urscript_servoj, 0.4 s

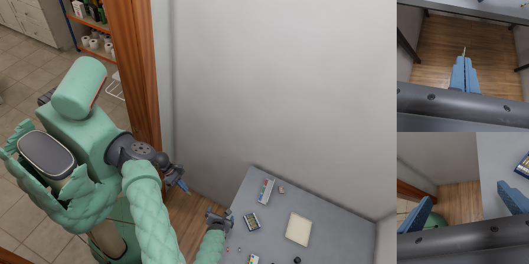R joints 62 130 -119 136 26 4 -143, 248 -588 902, 69 23 -68, 25 -97 -6, 108. L joints 3 -2 -70 126 16 -80 -14, 246 -365 907, 2 -77 -64, -100 -2 0, 0. Torso joints 744. Camera -256 -713 2183, 53 32 -79, 58 -81 6
servoj([1.0894, 2.2622, -2.0855, 2.3748, 0.4582, 0.0770, -2.5007]) # right
rq_move(4) # right
servoj([0.0440, -0.0362, -1.2181, 2.2053, 0.2707, -1.4030, -0.2428]) # left
rq_move(255) # left
set_torso([0.744])

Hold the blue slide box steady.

servoj([1.3887, 2.3661, -2.1838, 2.4033, 0.5315, -0.2452, -2.4483]) # right
servoj([0.0438, -0.0362, -1.2185, 2.2049, 0.2697, -1.4027, -0.2427]) # left
